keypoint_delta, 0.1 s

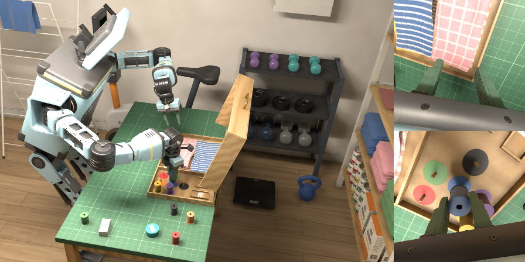R -57 1208 1378, 0 100 1, 58 1 -82, 31. L -66 1125 1680, 25 97 -4, -95 25 16, 50. Base. Camera 1280, 3 57 82, 100 -4 0

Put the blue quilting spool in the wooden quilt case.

R499502500503500497498500505 L500500500 B500500500
